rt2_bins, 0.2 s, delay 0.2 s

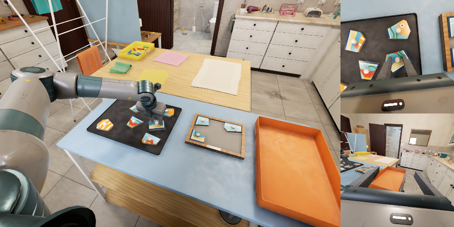R 339 -449 272, 93 36 -7, 36 -93 -3, 128. L 632 362 35, 33 4 -94, 13 -99 0, 38. Base. Head 26 43. Camera 127 37 637, 66 32 -68, 44 -90 0

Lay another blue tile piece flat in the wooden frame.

0 128 128 128 128 128 128 0 128 128 128 128 128 128 180 128 128 128 128 128
